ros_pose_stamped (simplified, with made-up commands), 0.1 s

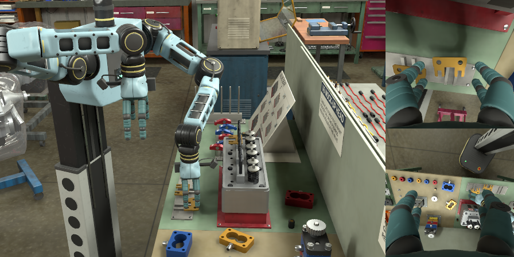R 330 -291 399, 0 0 -100, -44 90 0, 112, tips 19 -66 131, 19 66 131, -19 66 131, -19 -66 131. L 362 -52 53, 0 1 -100, 47 -88 -1, 90, tips 19 53 131, 19 -53 131, -19 -53 131, -19 53 132. Base. Camera 896 -1171 831, -39 83 -40, 91 41 -2
right_pose: {position: {x: 0.3303, y: -0.2911, z: 0.3986}, orientation: {x: 0.227, y: -0.974, z: -0.001, w: 0.001}}
right_gripper: {position: 0.1117}
right_thumb: {thumb_x: 0.0186, thumb_y: -0.0659, thumb_z: 0.1311}
right_index: {index_x: 0.0186, index_y: 0.0657, index_z: 0.1312}
right_middle: {middle_x: -0.0186, middle_y: 0.0657, middle_z: 0.1312}
right_ring: {ring_x: -0.0186, ring_y: -0.0657, ring_z: 0.1312}
left_pose: {position: {x: 0.3624, y: -0.0517, z: 0.0533}, orientation: {x: -0.970, y: -0.243, z: 0.000, w: 0.003}}
left_gripper: {position: 0.0896}
left_thumb: {thumb_x: 0.0186, thumb_y: 0.0529, thumb_z: 0.1312}
left_index: {index_x: 0.0186, index_y: -0.0528, index_z: 0.1314}
left_middle: {middle_x: -0.0186, middle_y: -0.0528, middle_z: 0.1314}
left_ring: {ring_x: -0.0186, ring_y: 0.0527, ring_z: 0.1315}
base: {forward: 0.0000, left: 0.0000, turn_left: 0.000}

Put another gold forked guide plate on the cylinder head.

right_pose: {position: {x: 0.3303, y: -0.2911, z: 0.3986}, orientation: {x: 0.227, y: -0.974, z: -0.001, w: 0.000}}
right_thumb: {thumb_x: 0.0186, thumb_y: -0.0658, thumb_z: 0.1312}
left_pose: {position: {x: 0.3630, y: -0.0520, z: 0.0514}, orientation: {x: -0.970, y: -0.243, z: -0.001, w: 0.001}}
left_gripper: {position: 0.0876}
left_thumb: {thumb_x: 0.0186, thumb_y: 0.0509, thumb_z: 0.1312}
left_index: {index_x: 0.0186, index_y: -0.0509, index_z: 0.1313}
left_middle: {middle_x: -0.0186, middle_y: -0.0509, middle_z: 0.1313}
left_ring: {ring_x: -0.0186, ring_y: 0.0508, ring_z: 0.1315}
base: {forward: 0.0001, left: -0.0001, turn_left: 0.000}
